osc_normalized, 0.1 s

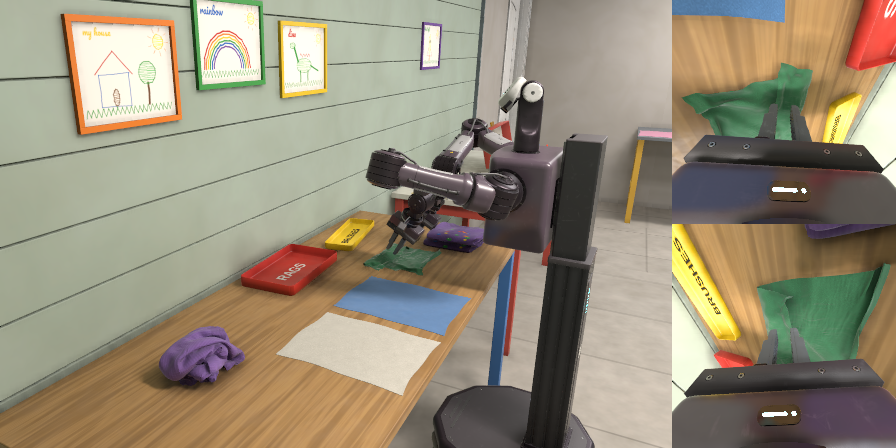R 437 -71 851, 48 11 -87, -88 1 -48, 18. L 432 74 851, 48 -10 -87, 88 0 48, 18. Base. Camera -280 1641 1486, 49 -82 -31, -86 -51 0

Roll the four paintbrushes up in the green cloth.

[-0.003, -0.002, 0.013, 0.001, 0.048, 0.000, 0.68, -0.003, 0.002, 0.014, 0.001, 0.049, -0.001, 0.67, 0.000, 0.000, 0.000]
